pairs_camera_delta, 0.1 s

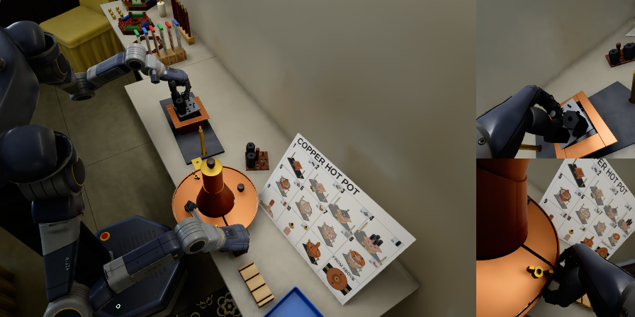R -12 266 952, 2 61 79, 91 -34 23, 37, tips 15 11 124, 15 83 126, 7 43 74, -10 40 66, -22 39 60. L -217 -244 1210, 9 63 77, -90 39 -21, 0, tips 15 -38 124, 24 -55 125, 5 -51 124, -10 -42 56, -22 -42 51. Base. Camera 1741, -1 -62 -79

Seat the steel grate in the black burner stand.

R: position x=+0 y=+0 z=+0 rotation rx=+0.0 ry=+0.0 rz=+0.0 grip=-1 thumb thumb_x=+0 thumb_y=+0 thumb_z=+0 index index_x=+0 index_y=+0 index_z=+0 middle middle_x=+0 middle_y=+0 middle_z=+0 ring ring_x=+0 ring_y=+0 ring_z=+0 little little_x=+1 little_y=+0 little_z=+0 | L: position x=+0 y=-1 z=-1 rotation rx=-0.2 ry=+0.4 rz=+0.2 thumb thumb_x=+0 thumb_y=-9 thumb_z=-3 index index_x=-2 index_y=+5 index_z=-2 middle middle_x=+1 middle_y=+2 middle_z=-1 ring ring_x=+0 ring_y=+0 ring_z=+0 little little_x=+1 little_y=+1 little_z=+1 | base forward=+0 left=+0 turn_left=+0.0
